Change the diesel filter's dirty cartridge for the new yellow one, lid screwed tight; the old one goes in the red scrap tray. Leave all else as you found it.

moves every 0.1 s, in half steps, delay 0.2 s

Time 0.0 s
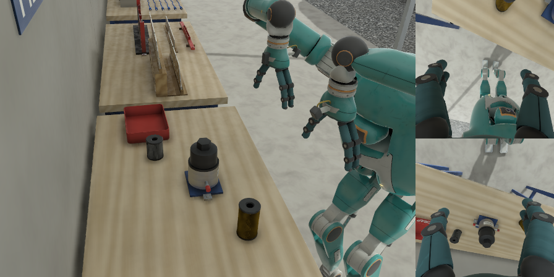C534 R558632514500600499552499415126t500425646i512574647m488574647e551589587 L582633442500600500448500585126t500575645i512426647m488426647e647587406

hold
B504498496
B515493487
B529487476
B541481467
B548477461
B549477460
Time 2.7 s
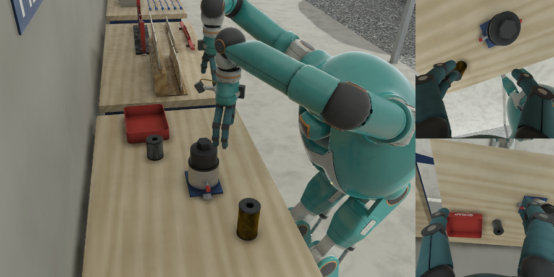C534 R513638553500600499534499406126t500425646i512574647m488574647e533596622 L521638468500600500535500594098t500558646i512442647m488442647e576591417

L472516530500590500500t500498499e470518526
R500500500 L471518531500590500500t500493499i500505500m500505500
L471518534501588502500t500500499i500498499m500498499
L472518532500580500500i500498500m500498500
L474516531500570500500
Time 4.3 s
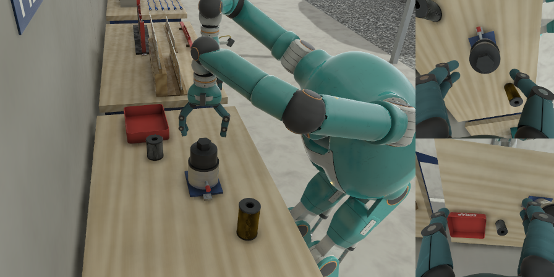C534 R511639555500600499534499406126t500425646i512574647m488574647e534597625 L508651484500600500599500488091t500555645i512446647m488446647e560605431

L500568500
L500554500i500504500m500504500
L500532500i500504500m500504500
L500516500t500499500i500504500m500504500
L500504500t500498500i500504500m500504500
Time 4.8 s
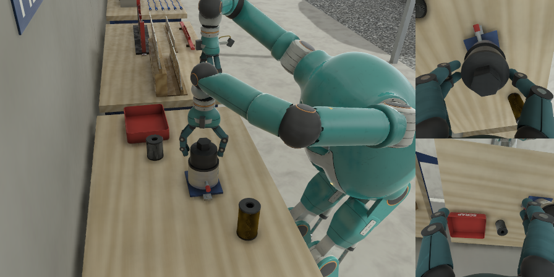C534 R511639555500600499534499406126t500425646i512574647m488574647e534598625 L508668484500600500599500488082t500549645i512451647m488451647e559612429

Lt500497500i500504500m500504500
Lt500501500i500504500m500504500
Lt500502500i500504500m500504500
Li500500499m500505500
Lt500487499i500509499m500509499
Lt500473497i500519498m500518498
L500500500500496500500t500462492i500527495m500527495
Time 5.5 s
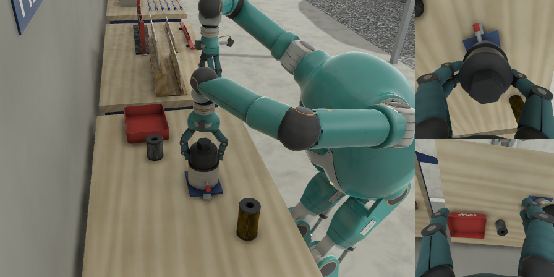C534 R511639555500600499534499406126t500425646i512574647m488574647e534598625 L508669484500600500599500488075t500549645i512456646m488457647e559612429

L500500500500480500500t500465493
L500500500500458500500t500463492i500529495m500530494
L500500500500428500500
L500498500499400498500
L500498500499388498500
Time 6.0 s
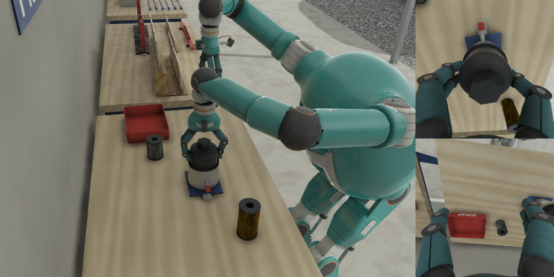C534 R511639555500600499534499406126t500425646i512574647m488574647e534598625 L508669484500600501598500519071t500546645i512458646m488458647e559611429

L498500501500386500500e501484502
L498500501500386500500
L497498500500388500500
L497498500500388500500
L497500500500386500500e504482505
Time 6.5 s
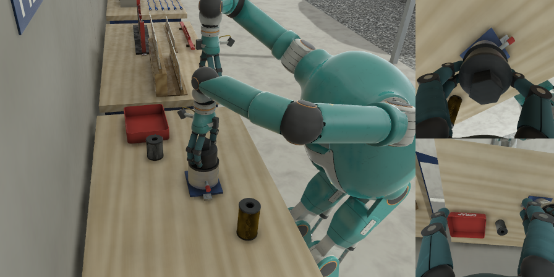C534 R511639555500600499534500406126t500425646i512574647m488574647e534597625 L508669484500600500541500591071t500546645i512458646m488458647e560608430

R500500500 L497500500500386500500
L497498500500388500500
L496498498500388500500
L496500498500388500500e503480508
L496500498500388500500
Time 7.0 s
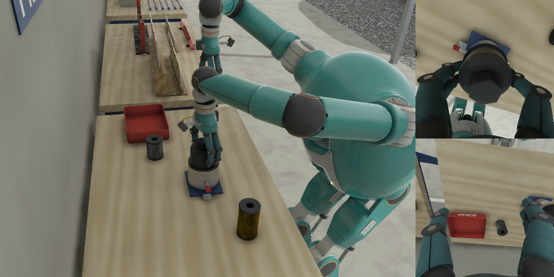C534 R511639555500600499534499406126t500425646i512574647m488574647e534597625 L509669484500600500440500580071t500546645i512458646m488458647e560604431

L496498498500386500500
L496500498500386500500
L496500498500388500500e506476511
L498500497500388500500
L498500497500386500500
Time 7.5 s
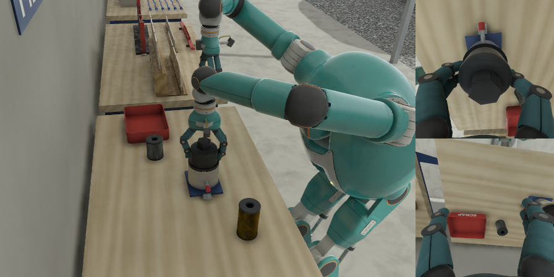C534 R511639556500600499534499406126t500425646i512574647m488574647e534597625 L508669484500600500401500486071t500546645i512458646m488458647e561600432

L498500497499388498500
L498500497499390498500
L499500498500402500500
L499500498500418500500
L499500498500440500500
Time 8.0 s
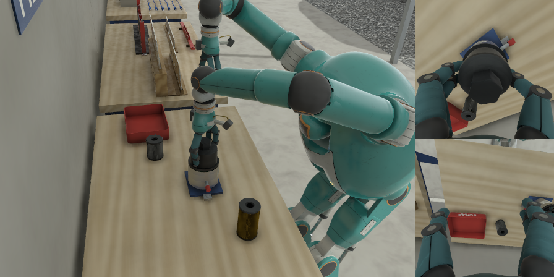C534 R511639556500600499534499406126t500425646i512574647m488574647e534598625 L508668484500600500463500407071t500546645i512458646m488457647e563594436

L499500498500460500500t500472495i500522496m500523496
L499500498500478500500t500490500i500508500m500508500
L499500498500492500500t500501500i500499500m500499500
L499500498500498500500t500502500i500498500m500498500
Lt500503500i500497500m500497500
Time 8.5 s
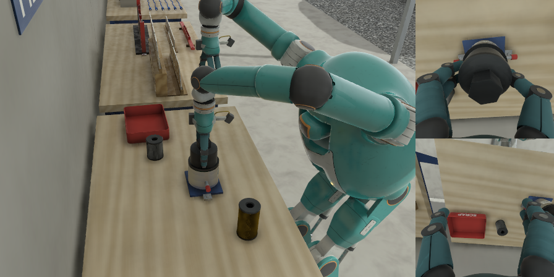C534 R511639556500600499534499406126t500425646i512574647m488574647e534598625 L508668484500600500504500400072t500546645i512457647m488457647e563591437

Lt500504500i500497500m500497500
L500500500t500507500i500492500m500493500
Lt500504500
Li500496500m500496500
L500500500500508500500
L500500500500548500500e499504496
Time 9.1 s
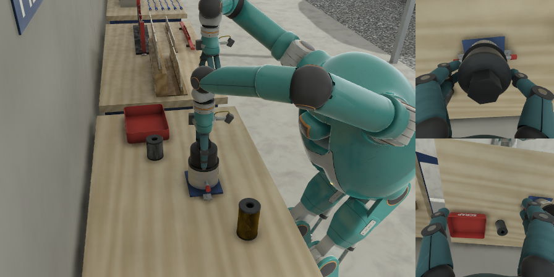C534 R511639555500600499534499406126t500425646i512574647m488574647e534598625 L508668484500600500505500400088t500553645i512448647m488449647e563591437

L500500500500592500500
L500500500500612500500
L502502499500616500500
L502500499500616500500
L500500500500616500500e495520491
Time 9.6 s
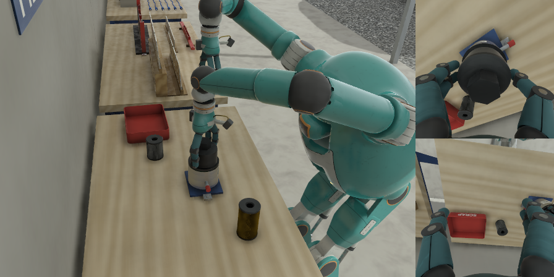C534 R511639555500600499534499406126t500425646i512574647m488574647e534597625 L508668484500600500440500420088t500553645i512448647m488448647e562596434

L500500500500616500500
L500500500500616500500
L500500500501616502500e498514491
L500500500500616500500
L500500500500616500500
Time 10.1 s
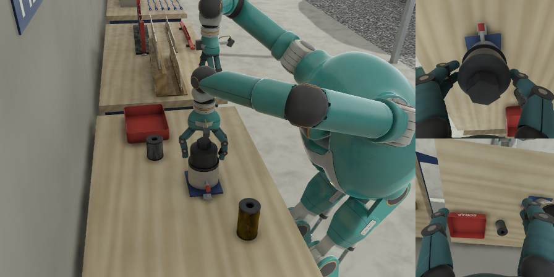C534 R511639555500600499534499406126t500425646i512574647m488574647e534597625 L508668484500600500402500518088t500553645i512448647m488448647e561601432

L500502500500616500500
L500500500501616502500
L500500500500616500500e501510494
L500500500500616500500
L501500502500616500500
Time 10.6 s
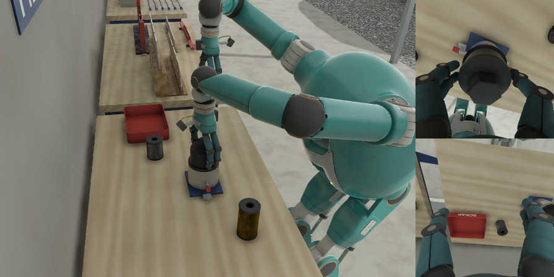C534 R511639555500600499534499406126t500425646i512574647m488574647e534597625 L508668484500600500461500592088t500553645i512448647m488448647e560605430

L500500500500616500500
L500500500500616500500t500498500
L500500500500616500500i500502500m500502500e498510497
L500500500501618502500
L500500500500616500500
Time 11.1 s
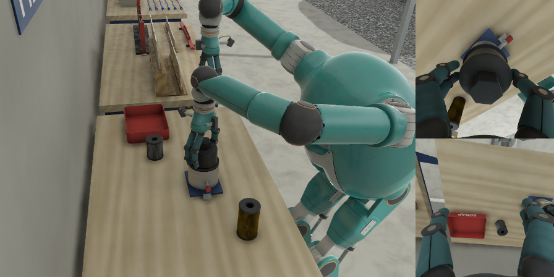C534 R511639555500600499534499406126t500425646i512574647m488574647e534598625 L508668484500600500565500576088t500553645i512448647m488448647e559609430

L500502500500608500500t500497500i500504500m500503500
L500500500500570500500t500496500i500505500m500504500
L500500500500528500500i500505500m500504500
Lt500497500i500505500m500505500
Li500505500m500505500
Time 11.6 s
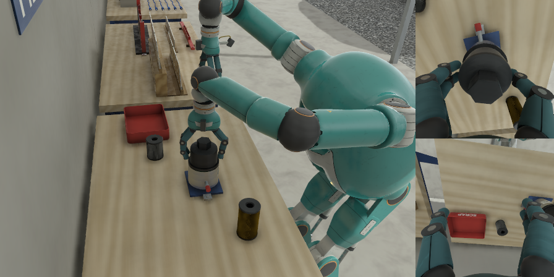C534 R511639555500600499534499406126t500425646i512574647m488574647e534597625 L508668484500600500599500488079t500549645i512452647m488452647e559613429

Lt500503500i500505500m500505500
L500500500500492500500i500501500m500505500
L500500500500450500500t500494500i500504500e503488500
L502500499500406500500t500479499i500515499m500514499
L503498500500386500500t500466494i500524496m500524496
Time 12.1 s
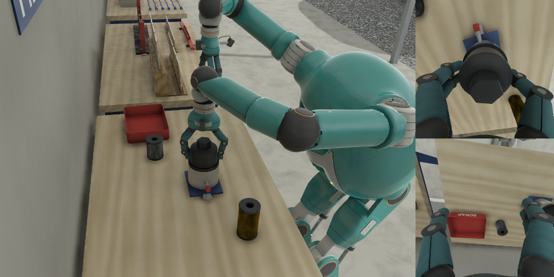C534 R511639555500600499534499406126t500425646i512574647m488574647e534597625 L508668484500600500599500490076t500550645i512456647m488457647e559613429

L500498500500384500500t500464492i500527495m500528494
L500500500500384500500t500464491i500530494m500531493
L500498500500382500500m500531494e505480503
L500498500500382500500
L500498500500382500500
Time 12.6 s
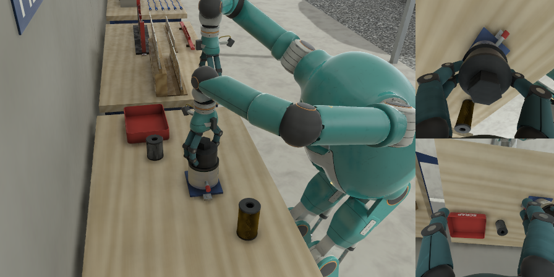C534 R511639555500600499534499406126t500425646i512574647m488574647e534597625 L508668484500600500562500579071t500546645i512458646m488457647e559609429

L500498500500382500500
L497498500500384500500
L497498500500384500500e505478506
L499498498500382500500
L499498498500384500500
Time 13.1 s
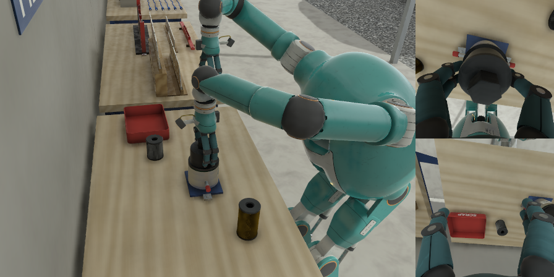C534 R511639555500600499534499406126t500425646i512574647m488574647e534598625 L508668484500600500447500585071t500545645i512458646m488457647e561604431

L499498498500384500500
L499498498500382500500e505478509
L499498498500382500500
L499498498500384500500
L499498498500384500500
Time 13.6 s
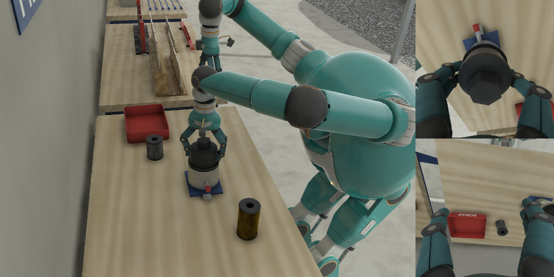C534 R511639556500600499534499406126t500425646i512574647m488574647e534598625 L508668484500600500401500490071t500545645i512458646m488457647e562598433

L499498498500382500500
L500498500500386500500e506476513
L500498500500400500500
L500498500500418500500
L500498500500440500500
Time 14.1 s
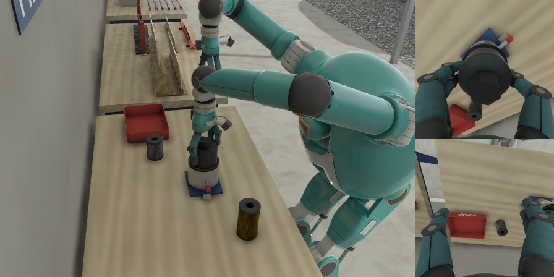C534 R511639555500600499534499406126t500425646i512574647m488574647e534598625 L508668484500600500454500411071t500545645i512457646m488457647e563594435

L500500500500460500500t500473495i500523496m500524496
L500500500500478500500t500491500i500508500m500508500
Lt500501500i500499500m500499500
L500500500500498500500t500502500i500498500m500498500
Lt500503500i500497500m500497500
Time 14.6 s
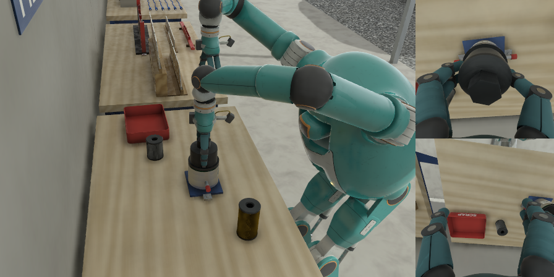C534 R511639555500600499534499406126t500425646i512574647m488574647e534598625 L508668484500600500504500400072t500546645i512457647m488457647e564591437

Lt500503500i500496500m500496500
L500500500t500506500i500492500m500493500
Lt500504500
Li500496500
L500500500500502500500
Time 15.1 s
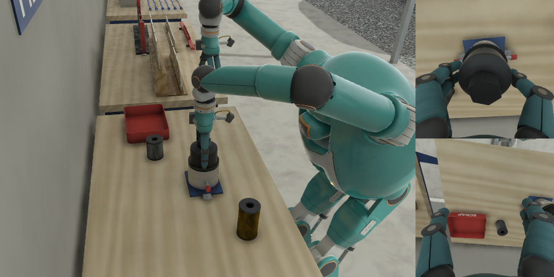C534 R511639555500600499534499406126t500425646i512574647m488574647e534598625 L508668484500600500505500400086t500553645i512449647m488449647e564591437

L500500500500540500500
L500500500500586500500e497512492
L499500498500610500500
L500500500500616500500
L500500500500616500500
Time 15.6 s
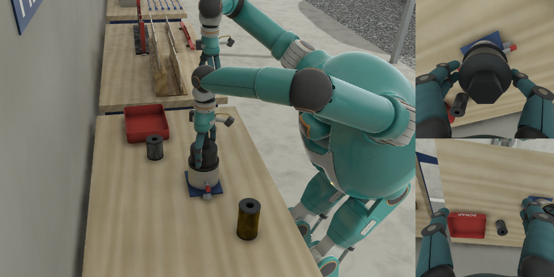C534 R511639555500600499534499406126t500425646i512574647m488574647e534598625 L508668484500600500463500407088t500553645i512448647m488448647e563592436

L500500500500616500500
L502500499500616500500
L502500499500616500500e497516492
L499500498500616503500
L500500500501616502500
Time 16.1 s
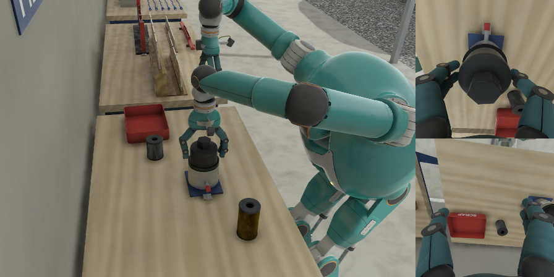C534 R511639555500600499534499406126t500425646i512574647m488574647e534598625 L508668484500600500400500492088t500553645i512448647m488448647e561599433

L500500500500616500500
L500500500500616500500e496512498
L500500500500616500500
L500500500500616500500
L500502500500616500500
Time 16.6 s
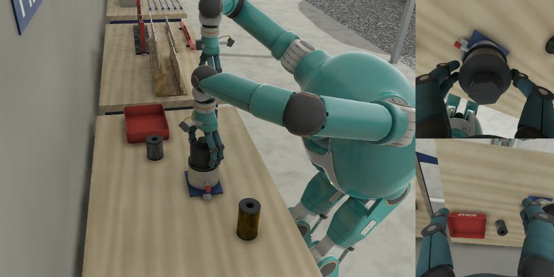C534 R511639555500600499534499406126t500425646i512574647m488574647e534597625 L508668484500600500458500591088t500553645i512448647m488448647e560604431

L500500500501616502500
L500500500501616502500e498512497
L500500500500616500500t500498500i500502500m500502500
L500500500498616501500
L500500500500616500500
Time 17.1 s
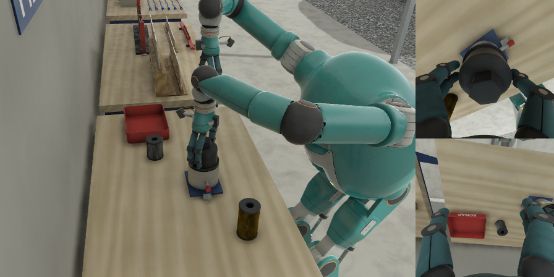C534 R511639555500600499534499406126t500425646i512574647m488574647e534598625 L508668484500600501553500585088t500553645i512448647m488448647e560608429

L500500500500616500500e499508498
L500500500500612500500t500498500i500503500m500502500
L500500500500578500500t500496500i500505500m500505500
L500502500500534500500i500505500
Lt500497500i500505500m500505500
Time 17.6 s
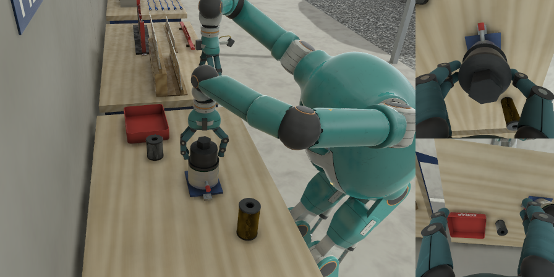C534 R511639555500600499534499406126t500425646i512574647m488574647e534598625 L508668484500600500600500492081t500550645i512452647m488451647e559612429

Lt500498500i500505500m500505500
L500500500500500500500t500502500i500505500m500505500
L500500500500496500500i500500501m500505500
L500500500500460500500t500491500i500507500m500507500
L500498500500414500500t500476498i500518498m500517498
L500498500500390500500t500464493i500527495m500527495
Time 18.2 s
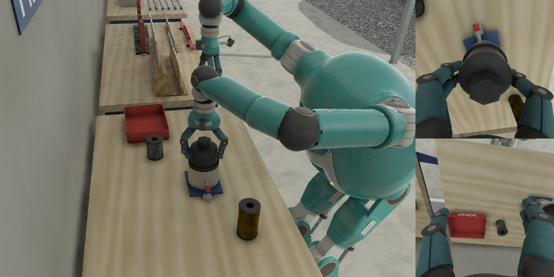C534 R511639555500600499534499406126t500425646i512574647m488574647e534598625 L508668484500600500600500493076t500549645i512455647m488456647e559612429

L500498500500384500500t500465493i500527495m500528495e503484500
L500498500500382500500t500463491i500529494m500530494
L500498500500382500500
L500498500500382500500e504480505
L500498500500382500500
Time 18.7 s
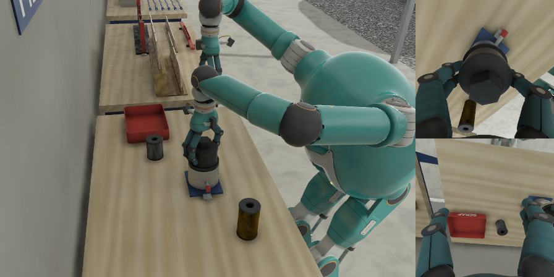C534 R511639555500600499534499406126t500425646i512574647m488574647e534597625 L508668484500600500556500583071t500546645i512458647m488458647e560609430

L500498500500382500500
L499498498500384500500
L499498498500384500500
L499498498500382500500e505478506
L499498498500382500500
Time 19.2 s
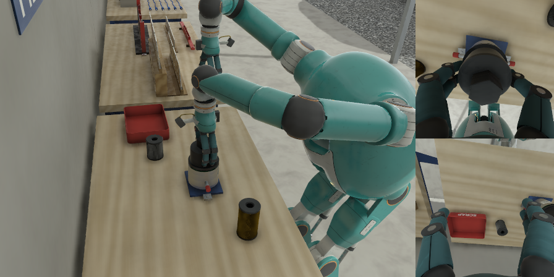C534 R511639555500600499534499406126t500425646i512574647m488574647e534598625 L508668484500600500451500587071t500546645i512458647m488458647e560604431

L499498498500384500500
L499498498500384500500
L499498498500382500500e506474511
L499498498500382500500
L499498498500384500500
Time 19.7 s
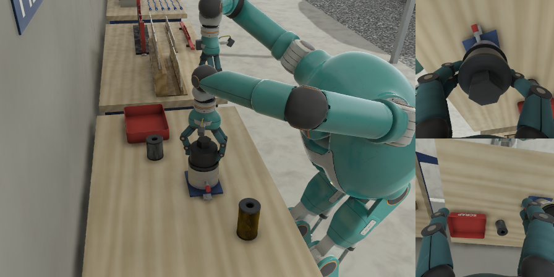C534 R511639555500600499534499406126t500425646i512574647m488574647e534598625 L508668484500600500400500494071t500546645i512457647m488457647e562598433

L499498498500384500500
L500498500500384500500
L500498500500396500500
L500498500500414500500
L500498500500436500500e504482512
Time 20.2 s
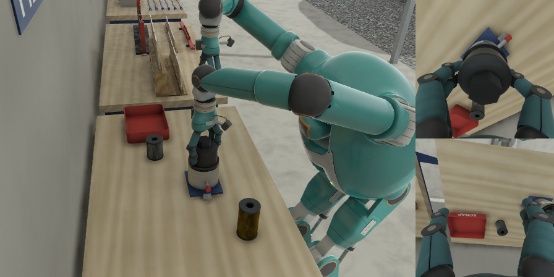C534 R511639555500600499534499406126t500425646i512574647m488574647e534598625 L508667484500600500451500413071t500546645i512457647m488457647e563594435

L500498500500456500500t500469494i500525496m500526496
L500498500500476500500t500487499i500511499m500511499
L500498500502490499500t500501500i500499500m500499500
L500500500500496500500t500502500i500498500m500498500
Lt500503500i500497500m500497500
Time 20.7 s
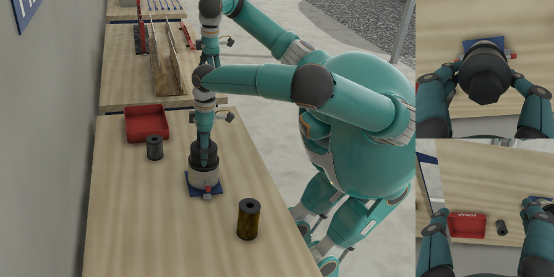C534 R511639555500600499534499406126t500425646i512574647m488574647e534597625 L508667484500600500503500400072t500546645i512457647m488457647e564591437

Lt500503500i500497500m500497500
L500500500t500506500i500492500m500493500
Lt500504500i500494500
hold
L500500500502504499500
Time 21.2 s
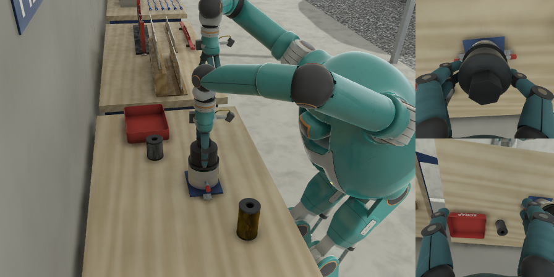C534 R511639555500600499534499406126t500425646i512574647m488574647e534597625 L508667484500600500505500400084t500552645i512451647m488451647e564590437

L500500500500540500500
L500500500500586500500
L500500500500610500500
L499500498500614500500
L500500500500616500500
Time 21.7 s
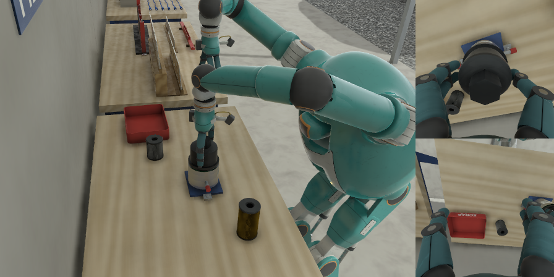C534 R511639555500600499534499406126t500425646i512574647m488574647e534597625 L508667484500600500473500404088t500553645i512448647m488448647e563593436

L500500500500616500500e497516492
L500500500498616501500
L502500499498616501500
L500500500500616500500
L500500500500616500500
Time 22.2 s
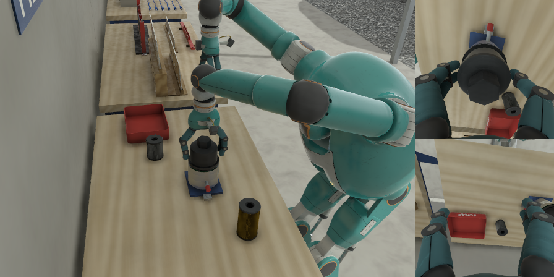C534 R511639555500600499534499406126t500425646i512574647m488574647e534598625 L508667484500600500402500480088t500553645i512448647m488448647e562598433

L500500500500616500500e499512493
L500500500500616500500
L500500500500616500500
L500502500500616500500
L500500500500616500500
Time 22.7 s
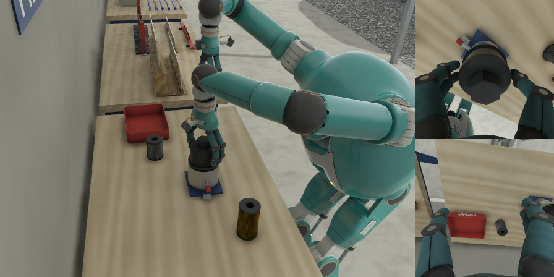C534 R511639555500600499534499406126t500425646i512574647m488574647e534598625 L508667484500600500448500585088t500553645i512448647m488448647e560605431

L500500500500616500500e496514498
L500500500500616500500
L500500500500616500500t500498501i500502500m500502500
L500502500500616500500e498510497
L500500500500616500500t500498500
